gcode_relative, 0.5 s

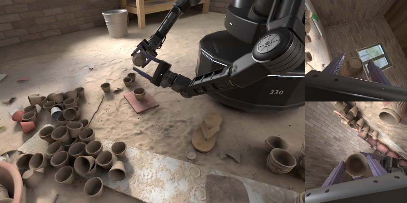R 598 153 223, 18 98 -2, -64 10 -76, 65. L 583 204 237, 89 -32 33, -43 -34 84, 70. Camera 395 876 554, 15 -76 -63, -99 -16 -5

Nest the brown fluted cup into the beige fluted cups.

T1 G91 G1 X-1.3 Y-2.7 Z-8.2 A-13.2 B-11.2 C8.0 S62.7
T2 G91 G1 X-20.0 Y27.1 Z-17.1 A5.9 B-0.4 C-2.4 S82.3
